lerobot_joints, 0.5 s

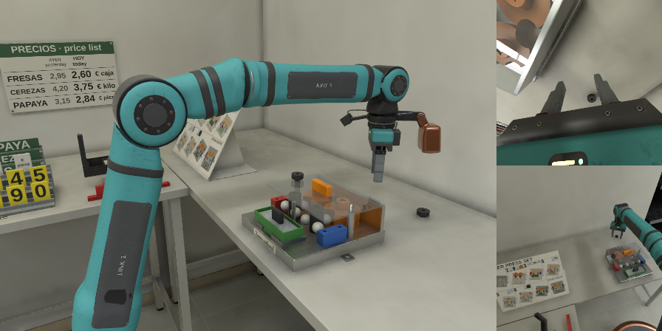R joints -19 11 82 0 86 37, 736 226 119, 0 0 -100, 31 95 0, 55. Camera 341 -631 446, 7 94 -32, 100 -9 -3
{"j1.pos": -18.6, "j2.pos": 11.1, "j3.pos": 82.5, "j4.pos": -0.1, "j5.pos": 86.3, "j6.pos": 36.5, "grip.pos": 50}

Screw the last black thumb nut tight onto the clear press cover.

{"j1.pos": -15.3, "j2.pos": 19.1, "j3.pos": 74.9, "j4.pos": 0.1, "j5.pos": 85.6, "j6.pos": 1.4, "grip.pos": 50}
